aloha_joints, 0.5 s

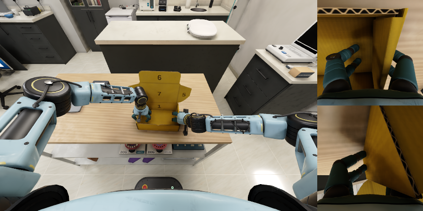R joints 70 49 -110 114 12 -46 9, 496 -119 40, 65 26 -72, -15 97 21, 7, tips 18 -15 128, 19 9 126, -19 8 126, -19 -14 127. L joints 88 21 -119 82 87 -62 -29, 493 106 21, 5 7 -100, 6 100 7, 45, tips 19 30 131, 19 -31 131, -19 -30 131, -19 30 131. Torso joints 748. Base. Head 0 52. Camera 123 1 622, 62 0 -79, 0 -100 0
[1.528, 0.359, -2.082, 1.438, 1.515, -1.085, -0.511, 0.41, 0.019, 0.030, 0.131, 0.019, -0.031, 0.131, -0.019, -0.030, 0.131, -0.019, 0.030, 0.131, 1.225, 0.858, -1.923, 1.985, 0.206, -0.802, 0.160, 0.06, 0.018, -0.015, 0.128, 0.019, 0.009, 0.126, -0.019, 0.008, 0.126, -0.019, -0.014, 0.127, 0.748, 0.000, 0.000, 0.000, -0.002, 0.909]

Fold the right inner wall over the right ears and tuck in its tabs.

[1.520, 0.343, -2.097, 1.427, 1.498, -1.087, -0.501, 0.42, 0.019, 0.030, 0.131, 0.019, -0.032, 0.132, -0.019, -0.030, 0.131, -0.019, 0.030, 0.131, 1.192, 0.855, -1.926, 1.953, 0.146, -0.764, 0.181, 0.00, 0.018, -0.010, 0.127, 0.019, 0.004, 0.124, -0.019, 0.000, 0.123, -0.019, -0.004, 0.124, 0.746, 0.000, 0.000, 0.000, -0.002, 0.909]
